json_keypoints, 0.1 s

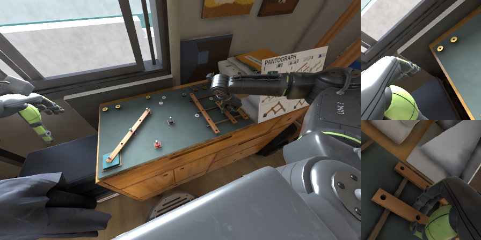R 417 -416 31, 0 0 -100, -1 -100 0, 16, tips 15 29 124, 24 60 125, 6 61 125, -10 40 59, -20 39 54. L 440 250 206, 0 0 -100, -100 0 0, 96, tips 15 12 123, 21 -106 124, 4 -106 125, -13 -107 122, -28 -104 102. Base. Head -21 51. Camera 93 -28 499, 59 -23 -78, -36 -93 0
{"right": {"points": [416.6, -416.5, 150.9, 417.0, -398.5, 30.9, 416.7, -434.5, 30.9], "thumb": [14.8, 29.3, 123.9], "index": [23.7, 59.9, 125.2], "middle": [5.7, 60.7, 124.6], "ring": [-9.6, 39.8, 59.0], "little": [-20.4, 38.5, 54.0]}, "left": {"points": [440.2, 250.3, 326.4, 381.9, 250.2, 206.5, 497.9, 250.1, 206.3], "thumb": [15.0, 12.0, 123.1], "index": [21.1, -105.6, 124.2], "middle": [4.0, -106.2, 125.3], "ring": [-12.6, -106.9, 121.5], "little": [-28.1, -104.4, 102.2]}, "base": [0.0, 0.0, 0.000], "head": [-0.372, 0.890]}

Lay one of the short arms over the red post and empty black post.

{"right": {"points": [415.7, -414.0, 157.7, 416.6, -403.8, 37.6, 417.0, -424.7, 37.7], "thumb": [18.9, 60.9, 110.2], "index": [20.9, 43.3, 118.5], "middle": [5.2, 46.0, 117.7], "ring": [-9.8, 40.1, 58.6], "little": [-19.7, 38.4, 54.0]}, "left": {"points": [440.4, 250.2, 326.4, 382.1, 250.1, 206.5, 498.1, 249.9, 206.3]}, "head": [-0.370, 0.891]}
